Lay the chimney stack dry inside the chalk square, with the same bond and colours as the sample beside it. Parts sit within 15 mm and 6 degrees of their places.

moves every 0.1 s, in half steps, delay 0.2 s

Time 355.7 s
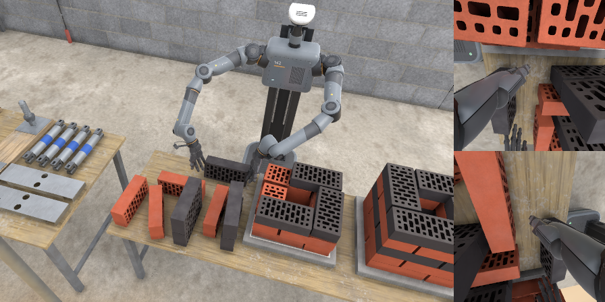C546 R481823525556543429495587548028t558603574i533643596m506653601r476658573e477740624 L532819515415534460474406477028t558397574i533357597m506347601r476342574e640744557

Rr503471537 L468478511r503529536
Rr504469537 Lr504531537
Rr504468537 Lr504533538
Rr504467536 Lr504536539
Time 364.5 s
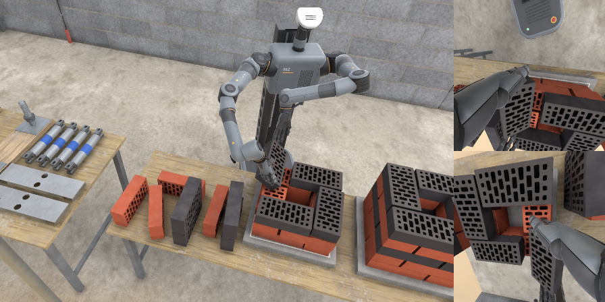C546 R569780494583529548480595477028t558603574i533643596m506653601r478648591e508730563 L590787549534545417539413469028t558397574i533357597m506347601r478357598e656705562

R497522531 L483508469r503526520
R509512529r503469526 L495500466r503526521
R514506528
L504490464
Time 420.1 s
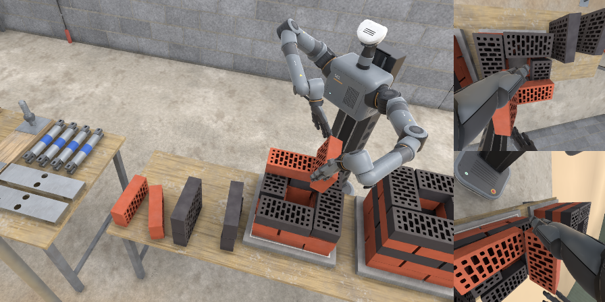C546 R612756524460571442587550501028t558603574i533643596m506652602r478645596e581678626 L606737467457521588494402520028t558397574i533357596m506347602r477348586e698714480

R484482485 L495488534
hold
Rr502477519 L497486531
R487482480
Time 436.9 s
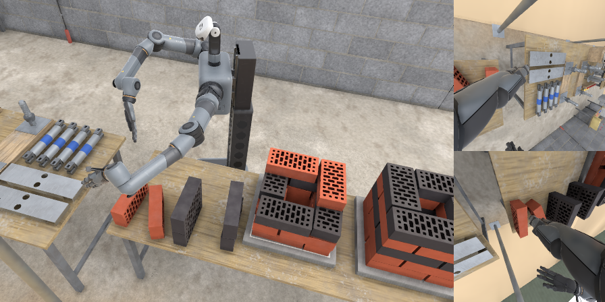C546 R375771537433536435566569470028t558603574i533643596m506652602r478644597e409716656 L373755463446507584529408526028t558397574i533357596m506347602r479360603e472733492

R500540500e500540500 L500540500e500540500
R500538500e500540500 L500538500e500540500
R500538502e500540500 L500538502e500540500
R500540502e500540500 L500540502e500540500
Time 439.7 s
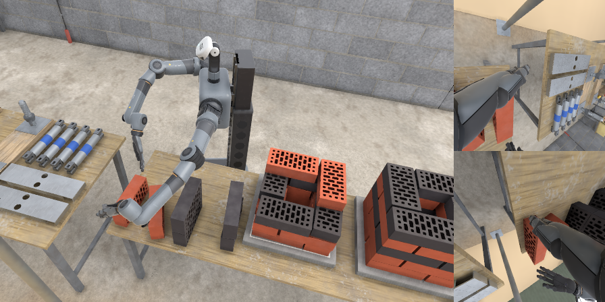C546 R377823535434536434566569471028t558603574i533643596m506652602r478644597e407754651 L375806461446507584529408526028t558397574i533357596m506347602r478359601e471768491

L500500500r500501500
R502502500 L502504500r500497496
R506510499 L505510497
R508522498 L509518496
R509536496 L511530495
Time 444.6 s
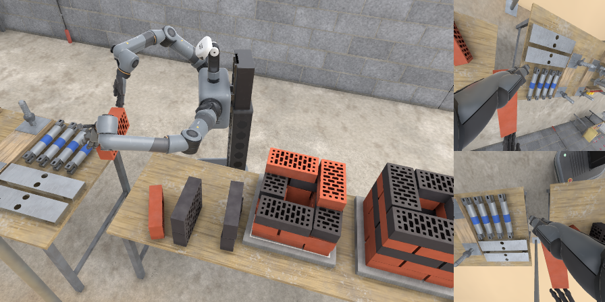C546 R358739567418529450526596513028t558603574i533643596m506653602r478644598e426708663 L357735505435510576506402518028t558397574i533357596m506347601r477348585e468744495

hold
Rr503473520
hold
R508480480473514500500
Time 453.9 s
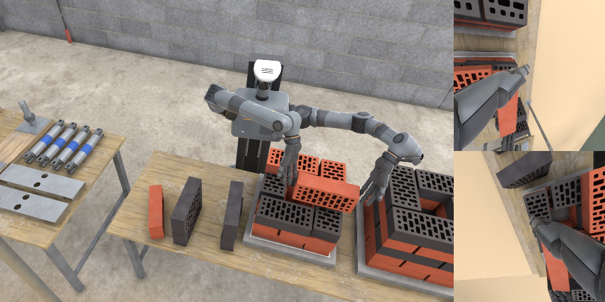C546 R577739443532529410491596527028t558603574i533643596m506653602r478644597e496707529 L638734431414510451483402509028t558397574i533357596m506347601r477349587e671744538

hold
R516494500 L461496509508494525500
R511514495 L455518508
R510534492 L452540507
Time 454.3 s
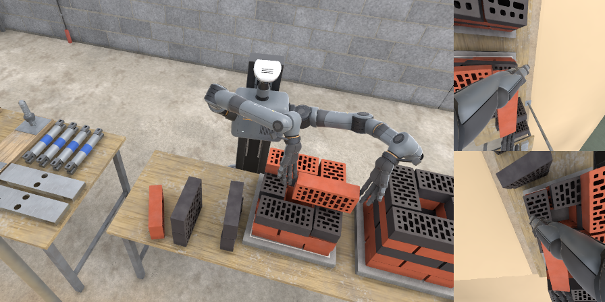C546 R577739443532529410491596527028t558603574i533643596m506653602r478644597e496708529 L638735431414510451484402509028t558397574i533357596m506347601r477349587e671744538

R513546493 L456550506
R518544498 L461550507
R521536501 L465540508
R523520503 L467524509
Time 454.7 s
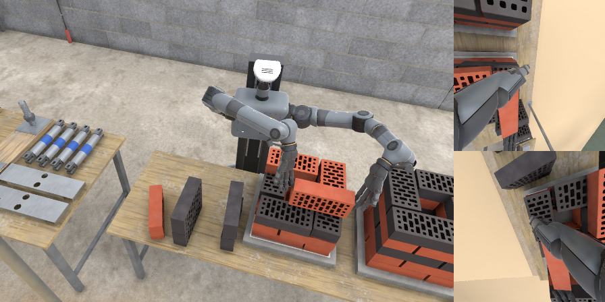C546 R575751441532529410490596527028t558603574i533643596m506653602r478644597e493710527 L636748431413510451483402509028t558397574i533357596m506347601r477349587e673746543

R524508505 L470510511
R521496503496514474500 L470502511
R521492503 L471498509507494523500
R521490503495512477500 L474496510
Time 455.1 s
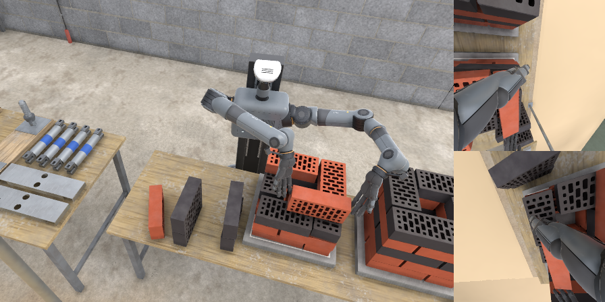C546 R575760441532528409491596527028t558603574i533643596m506653602r478643598e493712526 L637757431413510451484402509028t558397574i533357596m506347601r477349587e674746546

R521490503 L476494510
R520488500r503474519 L475496506
R520488496r503475518 L473496498507496521500r504534528
R517486486r503476518 L468494487r504531526
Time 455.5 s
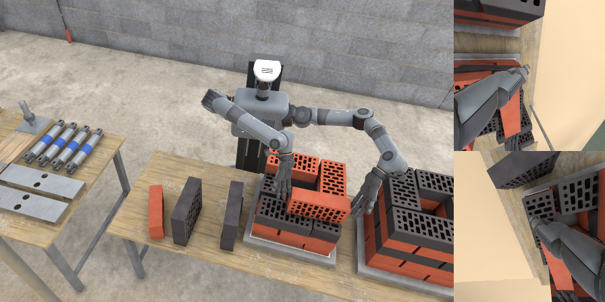C546 R574762442531527409490596526028t558603574i533643596m506653602r478642600e493712526 L638759433413510451484402508028t558397574i533357596m506347601r478351591e675746547

R518482478 L464490477r504531525
R515484466r502477517 L460490468
R514486460 L458490460
R514488454r502478516 L455492453r504530524
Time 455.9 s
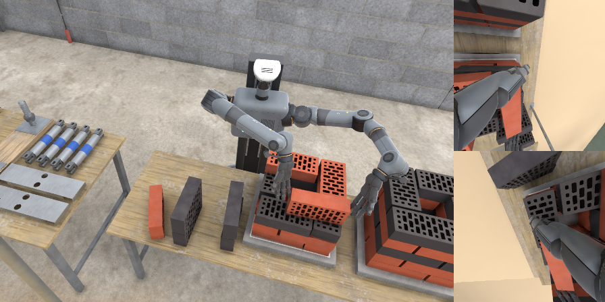C546 R573761438531528409491596526028t558603574i533643596m506653602r478642600e493714524 L637759429413511451483402507028t558397574i533357596m506347601r478353594e673748541

R513492450r502479516 L450494450r504530524
R513498448495512477500 L447496446501494524500
R513502448r502480515 L443500445
R515508449r502481515 L439504446
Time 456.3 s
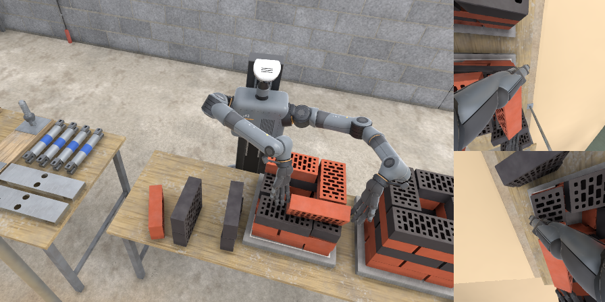C546 R571761430532529410491596527028t558603574i533643596m506653602r478642600e495719520 L635759420413512452483402506028t558397574i533357596m506347601r478353594e669752531

R516512451r502482514 L439508448504494528500
R517518457494512475500 L440512454
R518520463r502483514 L442516462
R521516475r502483513 L445514473
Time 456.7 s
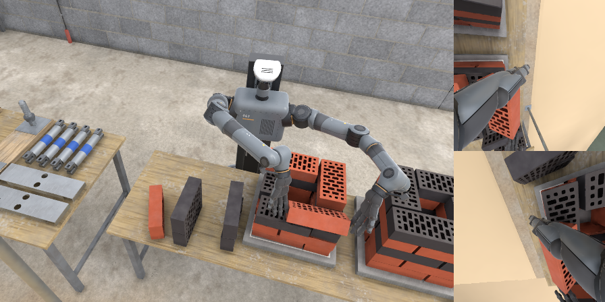C546 R568766419531529410491596528028t558603574i533643596m506653602r478642600e497726516 L631762409413512452482402507028t558397574i533357596m506347601r478352592e662754520

R523508485r502484513 L447506483
R528498496r502484513 L452496494
hold
R530486506
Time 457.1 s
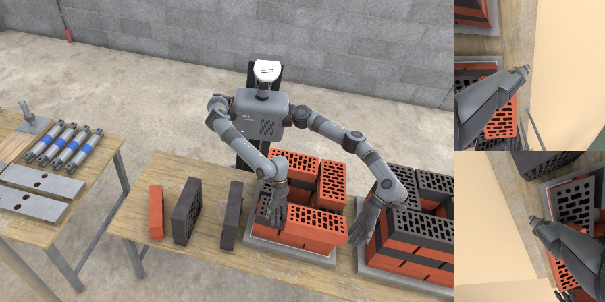C546 R567772413531528409491596527028t558603574i533643596m506653602r478643598e498730514 L629768403413512452482402509028t558397574i533357596m506347601r478352592e658756516

Rr502484515
L458486505
R531488511 L460488513
R535490521r502483515 L464488520
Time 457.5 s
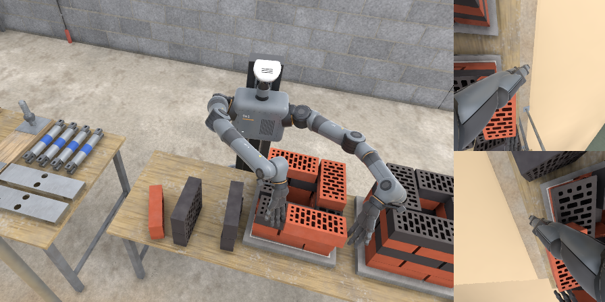C546 R567772413531528409491596527028t558603574i533643596m506653602r478644597e498730514 L629768403413511452482402509028t558397574i533357596m506347601r478352592e659757516

R538490531r502484515 L468488532r504532526
R542492540497510476500r502484514 L474492541r504532526
R543492544 L478492546508492527500r504532526
R541494544r502484514 L480492548r504532526e536498551
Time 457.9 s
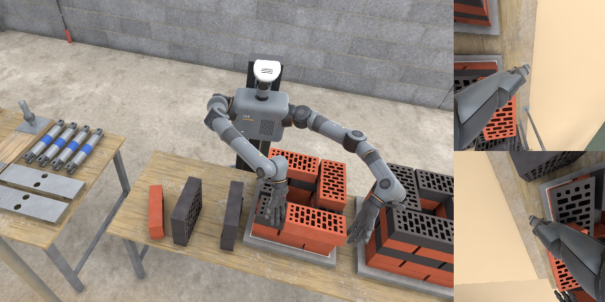C546 R567772417531528409491596527028t558603574i533643596m506653602r478644597e496727516 L630769407413511452483402509028t558397574i533357596m506347601r478352592e663757522

R544498550 L478500550
R544496550r501487510 L478502550510496524500r504531524
R543498544499510476500e505482511 L481504545r504531524
R538498532499508476500r501489509e506486509 L484504536510496524500r504530523
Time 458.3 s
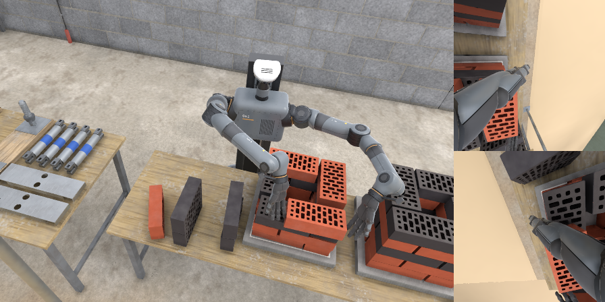C546 R569774424531527409490596526028t558603574i533643596m506653602r479640602e495723518 L633770415414510450482402510028t558397574i533357596m506347601r478355595e670755531

R529498520499508478500r501489510e503494503 L482504522509496523500r504530523
R521500514500508480500 L478504513508496519500
R511506514498508484500r501490509 L485506507505496515500
R502508518499506488500r501491508 L498506509503496512500r503526519
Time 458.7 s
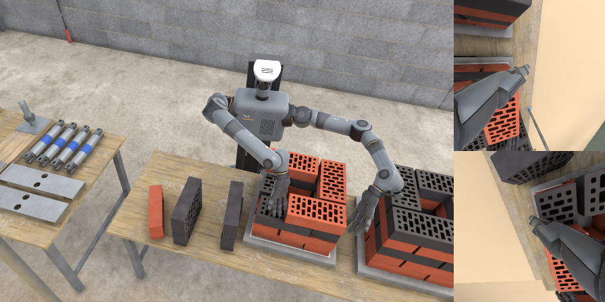C546 R571776429532527409490596525028t558603574i533643596m506653602r478642600e495721519 L636773420414511451483402509028t558397574i533357596m506347601r478358599e672755536

R493504516500504492500r501492507 L507502505502496510500r503525517
R484496512501502496500 L513490501502498508500r502519511
R480472511502502498500 L510468500501498504500r502510506
R481450508502502500500r500504496 L506446501r501502501
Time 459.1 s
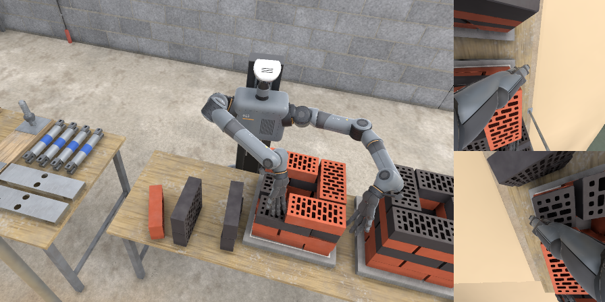C546 R570778432533528410489596525028t558603574i533643596m506653602r479633607e493720520 L639775421414511450482402510028t558397574i533357596m506347601r480374613e673755537

R493432506502500498500r499509493 L506428501502498502500r500496498
R504426501505498495500r499509492 L510424500504498501500r499483489
R516438498508496492500r499508492 L518436496506496499500r498479484
R526458498514494489500r500503496 L525454494508492498500r498482485
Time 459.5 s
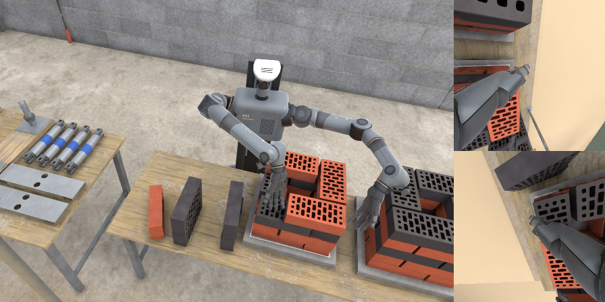C546 R567766433533529410490596527028t558603574i533643596m506653602r479639604e490717522 L640763421414512450482402509028t558397574i533357596m506347601r481378615e671752534

R534482498519492483500 L533472493509492496500r499491490
R541498499520490479500r500504496 L541486491511492495500r500496495
R541508501521490477500 L542496488513490493500
R542512503521490475500 L542500488513488493500
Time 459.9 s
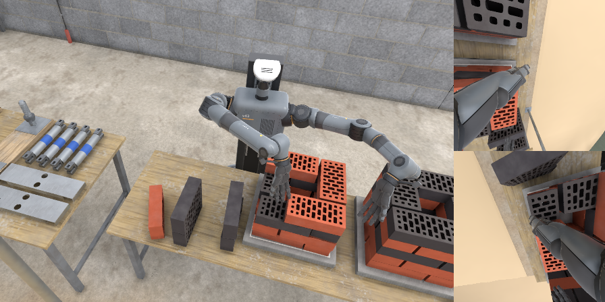C546 R575759433542537417499592540028t558603574i533643596m506653602r479641602e492722519 L648754419417518446479402500028t558397574i533357596m506347601r478357598e667749528

R540514505519492475500r500503496 L539500491511490493500
R534512505516494478500r500502497 L533498493511492493500
R528510506512496481500 L527498494509494494500
R519506504507498486500 L520500496505494495500
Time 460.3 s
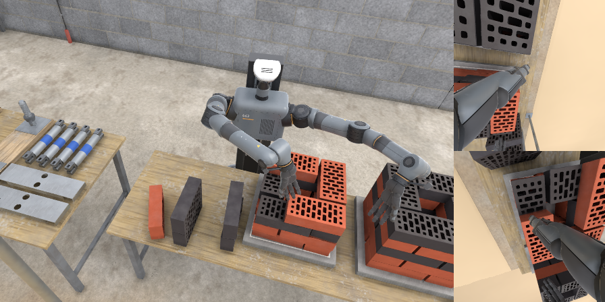C546 R583762434552540425511584553028t558603574i533643596m506653602r478643599e494730514 L656755417422526443475404491028t558397574i533357596m506347601r478356597e662747522

R511504504503498493500 L510500498
hold
Rr500503497
R498498500
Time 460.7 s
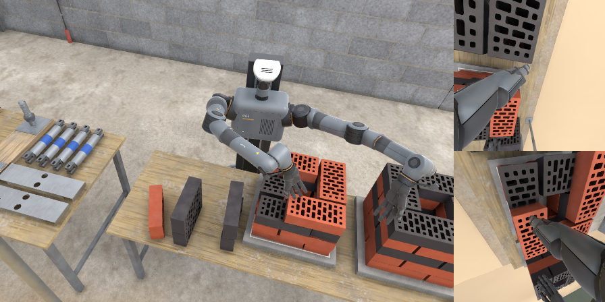C546 R587763435557539428517581557028t558603574i533643596m506653602r478642600e494732513 L660755416425530441472405487028t558397574i533357596m506347601r478356597e660746520

Rr500503497
Rr500502497
B499500498
R500500500 B495500491
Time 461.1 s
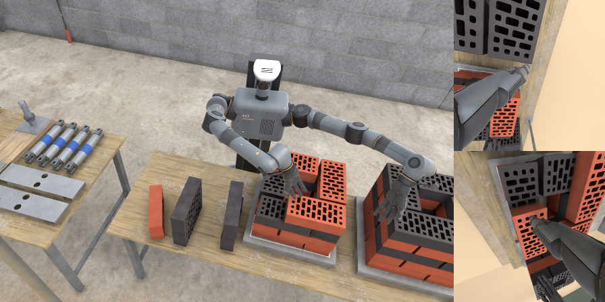C546 R587763435557539427517581557028t558603574i533643596m506653602r478645597e494732513 L660755416425530441472405487028t558397574i533357596m506347601r478356597e660746520

Rr500501498 B490500480
R497498503r500501498 L497496503 B485500469
Rr500502497 B480501459
L494498501 B476501451
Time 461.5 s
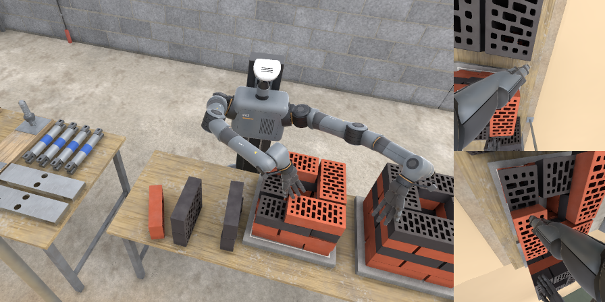C546 R579763437553539425520581556028t558603574i533643596m506653602r478642600e491732520 L651755414422530445472405488028t558397574i533357596m506347601r478356597e656746519

R497498503r500503497 B472501444
L498498500 B469502439
Rr500503497 B465502432
R498498502r500502497 B463503427
